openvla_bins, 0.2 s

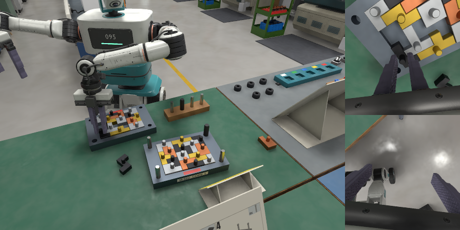R -673 -180 909, 1 78 63, -92 -24 31, 128. L -285 58 864, 2 88 48, 100 -1 -1, 22. Base. Camera 638, -2 -78 -63

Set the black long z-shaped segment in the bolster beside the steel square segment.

128 128 128 128 128 128 255 129 118 119 128 125 126 67 128 128 128
